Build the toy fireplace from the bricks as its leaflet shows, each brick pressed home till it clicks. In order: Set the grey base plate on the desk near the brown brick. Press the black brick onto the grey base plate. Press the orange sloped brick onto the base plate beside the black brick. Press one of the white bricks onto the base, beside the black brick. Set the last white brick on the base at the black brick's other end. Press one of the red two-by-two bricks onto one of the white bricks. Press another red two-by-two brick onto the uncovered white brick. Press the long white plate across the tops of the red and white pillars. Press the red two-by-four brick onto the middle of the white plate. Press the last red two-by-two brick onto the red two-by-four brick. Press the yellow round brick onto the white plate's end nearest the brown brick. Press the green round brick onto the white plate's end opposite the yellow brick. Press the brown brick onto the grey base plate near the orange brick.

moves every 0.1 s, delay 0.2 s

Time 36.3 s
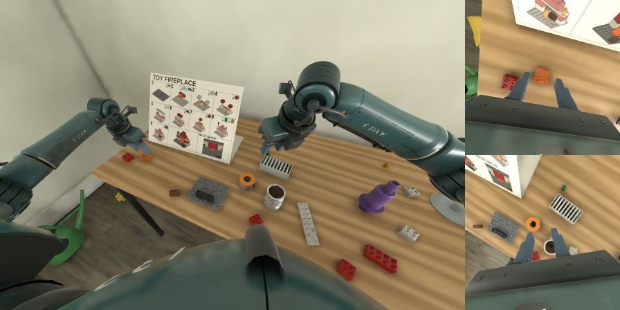C545 R527577332488593535595501531035e599554290 L405616368506598519594501465050e386569285

R508495502500504500500
R503498501
R500500500
hold
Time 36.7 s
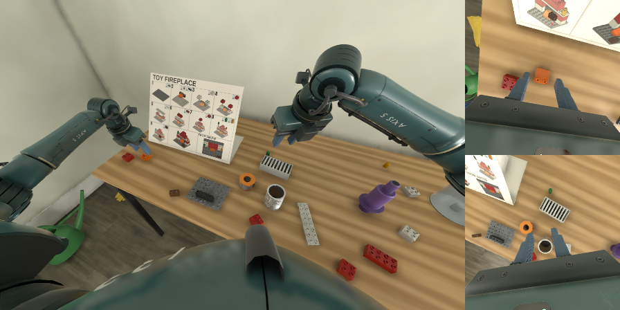C545 R533573334492593536598501521035e602551288 L405616368506598519594501465050e386569285

hold
hold
L500506499500503500500
L500511498500505499500
L500516499499504499500
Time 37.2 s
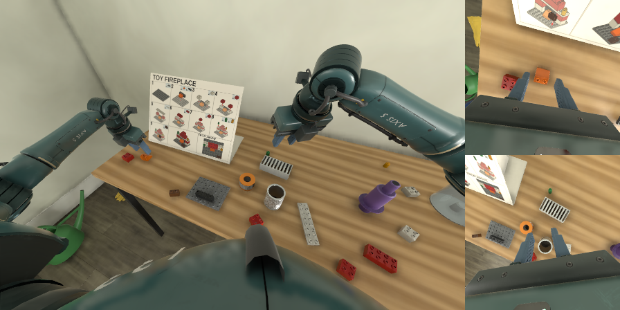C545 R533573334492593536598501521035e602551288 L405616368506598519593501464050e386569285

L500516500
L501514500
L499510499
L499506500
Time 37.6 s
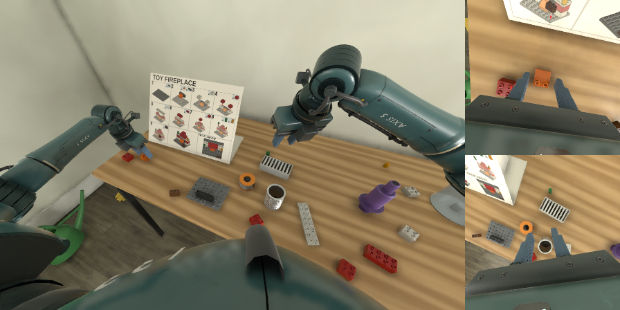C545 R533573334492593536598501521035e602551288 L405622367508598518592500460050e386571284

hold
hold
hold
L500499500500500500460
L500500500500500500460
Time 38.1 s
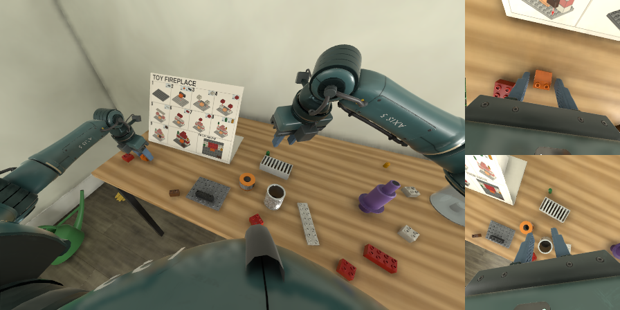C545 R533573334492593536598501521035e602551288 L405624368508598518592500460050e387571284

L500500500500500500460
L500500500500500500464
hold
hold
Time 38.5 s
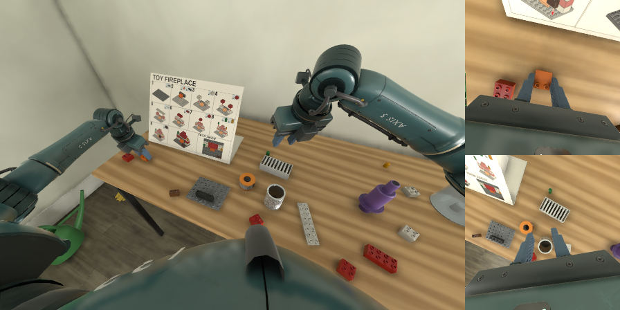C545 R533573334492593536598501521035e602551288 L405624368508598518592500460031e387571284

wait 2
L500491500
L503482498501500501500
L514476491503500503500
L528475483505499506500
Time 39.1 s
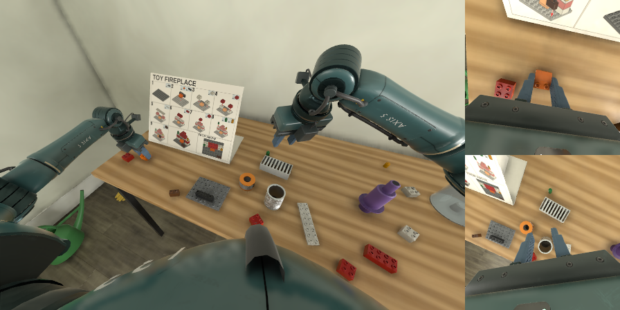C545 R533573334492593536598501521035e602551288 L405620367508598519592500460030e386570284

L537477478506499506500
L541481476505499505500
L541488475504499503500
L543493474
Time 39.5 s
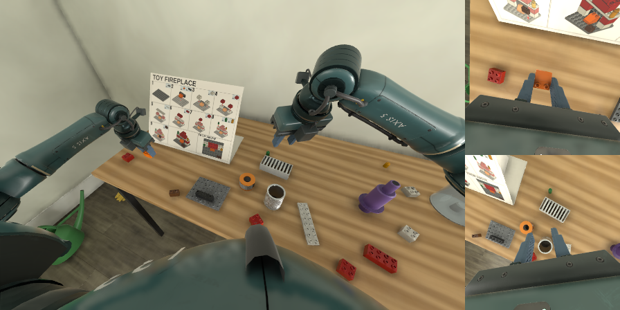C545 R533573334492593536598501521035e602551288 L419611359499596527592511462030e383569280

L544497474501500499500
L544498474
L544499474499500497500
L544499474498500496500
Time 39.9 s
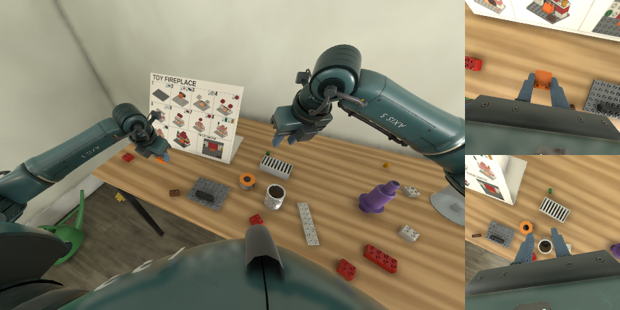C545 R533573334492593536598501521035e602551288 L435609350498596529592513463030e384571281

L544499474497500496500
L544500474496501496500e523518512
L544504474495501496500
L542509474495500497500
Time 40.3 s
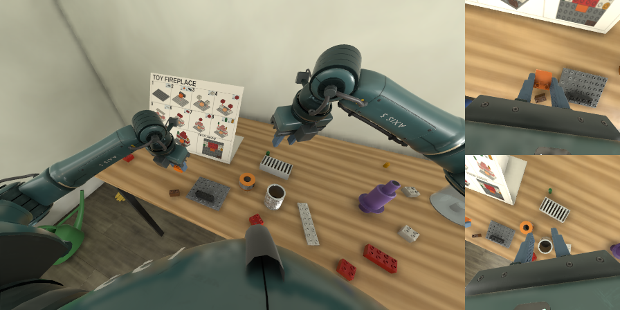C545 R533573334492593536598501521035e602551288 L456608338504596526592506462030e393578287

L539513477496500498500e522509512
L533514480496500499500e518505511
L523512486e514505507
L514508492
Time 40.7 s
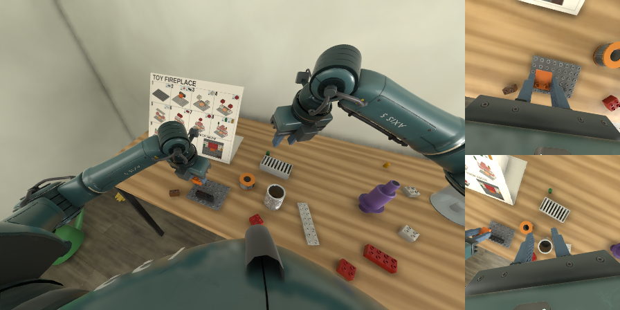C545 R533573334492593536598501521035e602551288 L471613329507598521592502462030e401583290

L506504497499500500500
hold
hold
L500500500
